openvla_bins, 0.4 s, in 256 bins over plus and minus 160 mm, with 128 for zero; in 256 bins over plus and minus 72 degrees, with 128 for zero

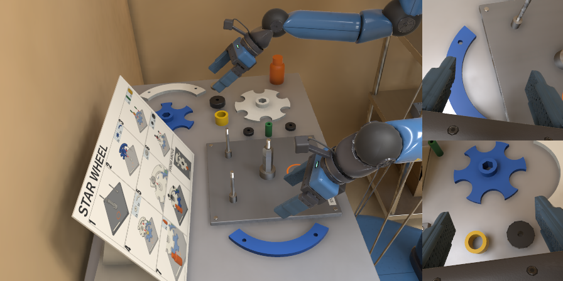R 15 -182 1192, -71 59 39, -11 -64 76, 94. L 157 111 851, -55 47 68, 34 -62 70, 82. Base. Camera 1611, -7 -76 -65

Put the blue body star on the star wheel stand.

128 128 128 128 128 128 255 128 128 128 128 128 128 223 156 133 128
